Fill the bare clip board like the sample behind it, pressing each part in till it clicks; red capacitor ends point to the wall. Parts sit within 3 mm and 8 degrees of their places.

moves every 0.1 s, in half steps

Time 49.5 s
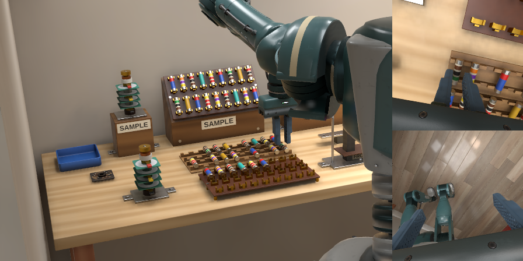C520 R686593525500600501587500451110e703537451 L542658648500600500404500473017e508555600

L502526500
L500518500
L500510502
hold
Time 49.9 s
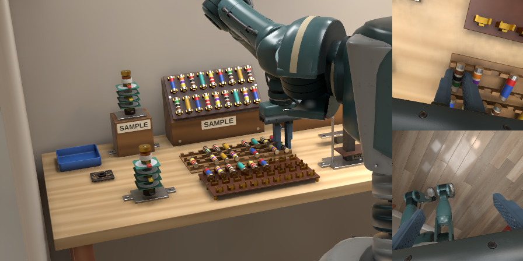C520 R686593525500600501587500451110e703537451 L542662648500600500404500473017e509558601

L500502500
L500500500500500500483
hold
hold
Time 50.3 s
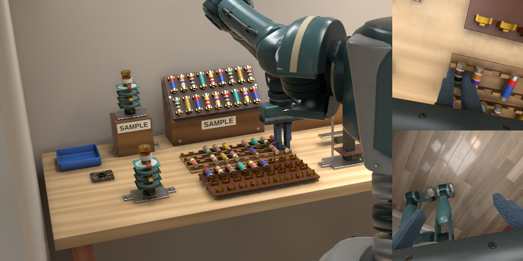C520 R686593525500600501587500451110e703537451 L542662648500600500404500473012e509558601

hold
L500496500
L500480498
L498464496
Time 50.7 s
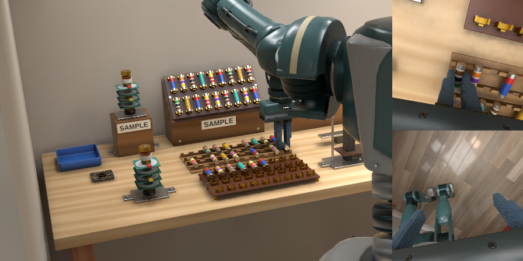C520 R686593525500600501587500451110e703537451 L542659648500600500404500473011e508557600

L496460485
L491464471
L484474448
L476482425
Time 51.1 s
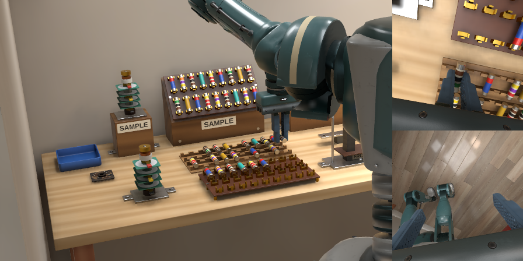C520 R686593525500600501587500451110e703537451 L540652640500600500404500473011e502552595

L471492412
L472500410e445488452
L478504423e460492461
L484506442
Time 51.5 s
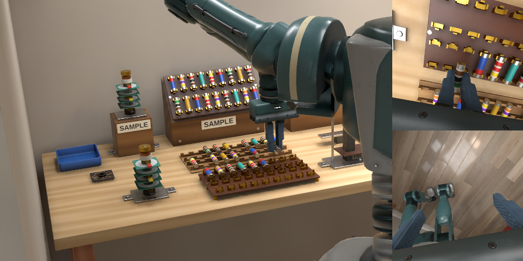C520 R686593525500600501587500451110e703537451 L534652622500600500404500473011e490549585

L490510465
L494514483
L498510496
hold
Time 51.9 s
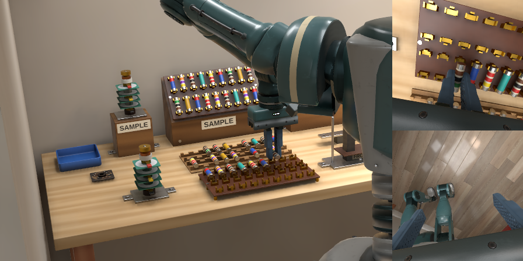C520 R686593525500600501587500451110e703537451 L533654619500600500404500473011e488550584

hold
L500498500
hold
L500502500
L500510502
L500520502
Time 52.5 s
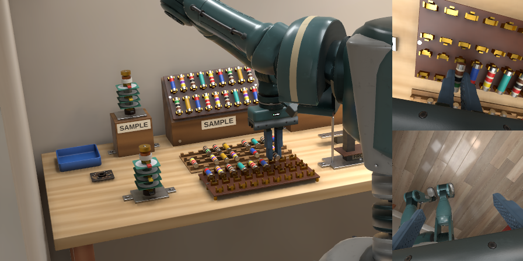C520 R686593525500600501587500451110e703537451 L533655619500600500404500473011e488550584

L500522502
L500518502
L502520502
L500524500
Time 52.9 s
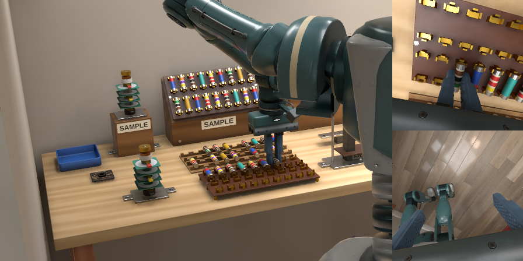C520 R686593524500600501587500451110e703537451 L533658619500600500404500473011e489552586

L500526500
hold
L500508500
L500498498
